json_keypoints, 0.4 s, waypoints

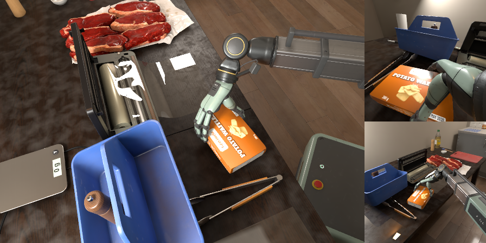R 589 278 63, -40 26 -88, 54 84 0, 96, tips 16 -21 118, 21 113 120, 3 112 122, -12 115 116. Camera 446 719 765, 31 -48 -82, -89 -44 -8
{"arm": {"points": [636.6, 246.5, 168.1, 557.2, 229.2, 62.4, 620.4, 326.5, 62.7], "thumb": [16.4, -20.8, 117.8], "index": [20.7, 113.0, 119.8], "middle": [2.8, 111.8, 121.8], "ring": [-11.9, 115.3, 116.0]}}

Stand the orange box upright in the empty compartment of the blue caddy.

{"arm": {"points": [637.3, 245.9, 176.3, 557.6, 229.0, 70.8, 620.9, 326.2, 71.2], "thumb": [14.5, -0.8, 123.8], "index": [20.3, 96.7, 124.9], "middle": [4.1, 102.0, 123.6], "ring": [-12.6, 111.5, 117.9]}}
